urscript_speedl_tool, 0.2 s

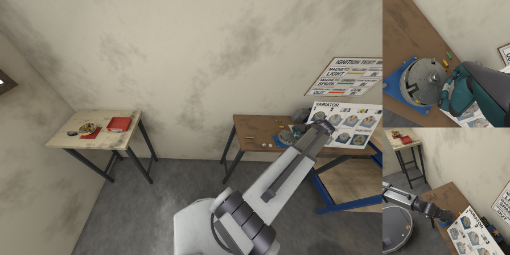R 711 697 528, 21 98 -6, 9 5 99, 1, tips 17 32 104, 19 62 104, 7 33 77, -8 30 70, -18 31 62. Base. Camera 760, 0 75 66, 100 0 0

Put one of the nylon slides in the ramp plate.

speedl(in_tool([0.000, 0.000, 0.000, 0.00, 0.00, 0.00]), a=5)
rq_move(253)
set_thumb([-0.002, -0.014, 0.007])
set_index([0.000, 0.019, 0.008])
set_middle([0.000, 0.000, 0.000])
set_ring([0.004, 0.000, 0.010])
set_little([-0.006, -0.001, 0.003])
set_base([0.000, 0.000, 0.00])
